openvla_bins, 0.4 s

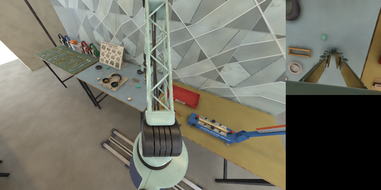R 51 -154 1152, 0 66 75, 85 39 -35, 17. Base. Camera 792, 0 -66 -75

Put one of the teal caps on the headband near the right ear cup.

100 108 110 128 128 128 19 128 128 128
